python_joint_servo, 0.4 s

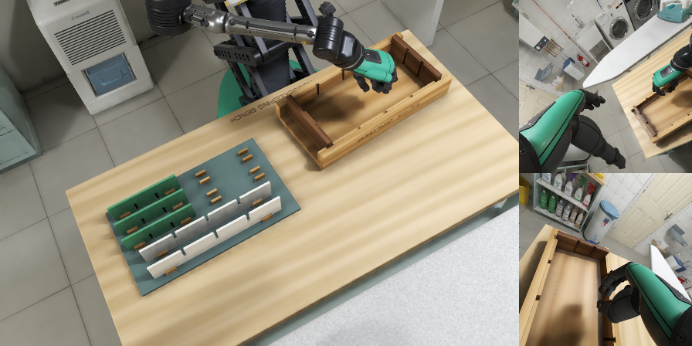R joints 113 36 -103 84 119 -52 -27, 574 -40 104, -2 3 -100, 37 93 2, 11, tips 15 35 123, 23 61 125, 7 61 125, -10 40 66, -21 39 59. L joints 133 45 -72 102 90 -105 56, 456 149 385, 0 0 -100, -100 0 0, 96, tips 15 12 123, 21 -106 124, 4 -106 125, -13 -107 122, -28 -104 102. Torso joints 205. Camera 1148 -562 1038, -48 18 -86, 50 86 -9
right.servo_j([1.974, 0.622, -1.791, 1.472, 2.076, -0.907, -0.472])
right.gripper.move(0.011)
right.move_thumb(0.015, 0.035, 0.123)
right.move_index(0.023, 0.061, 0.125)
right.move_middle(0.007, 0.061, 0.125)
right.move_ring(-0.010, 0.040, 0.066)
right.move_little(-0.021, 0.039, 0.059)
left.servo_j([2.314, 0.794, -1.253, 1.779, 1.574, -1.840, 0.978])
left.gripper.move(0.096)
left.move_thumb(0.015, 0.012, 0.123)
left.move_index(0.021, -0.106, 0.124)
left.move_middle(0.004, -0.106, 0.125)
left.move_ring(-0.013, -0.107, 0.122)
left.move_little(-0.028, -0.104, 0.102)
torso.move(0.205)

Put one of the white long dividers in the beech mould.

right.servo_j([2.032, 0.817, -1.862, 1.518, 2.009, -0.881, -0.353])
right.gripper.move(0.014)
right.move_thumb(0.015, 0.033, 0.124)
right.move_index(0.023, 0.062, 0.125)
right.move_middle(0.007, 0.062, 0.125)
right.move_ring(-0.010, 0.041, 0.066)
right.move_little(-0.020, 0.039, 0.060)
left.servo_j([2.317, 0.792, -1.252, 1.775, 1.574, -1.843, 0.977])
torso.move(0.204)
